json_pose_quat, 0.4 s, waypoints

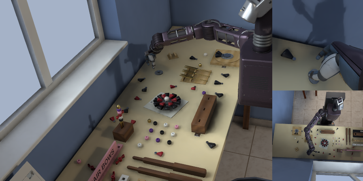R 648 -316 74, -2 1 -100, 81 -58 -3, 23, tips 13 15 105, 13 64 105, 5 37 62, -8 34 55, -18 33 50. Base. Camera -41 1184 1021, 39 -73 -55, -91 -39 -13
{"arm": {"position": [0.648, -0.316, 0.074], "rotation": [0.012, -0.890, -0.456, 0.008], "gripper": 0.023, "thumb": [0.013, 0.015, 0.105], "index": [0.013, 0.064, 0.105], "middle": [0.005, 0.037, 0.062], "ring": [-0.008, 0.034, 0.055], "little": [-0.018, 0.033, 0.050]}, "base": [0.000, 0.000, 0.000]}

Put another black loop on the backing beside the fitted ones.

{"arm": {"position": [0.683, -0.270, 0.042], "rotation": [0.000, -0.866, -0.501, 0.001]}}
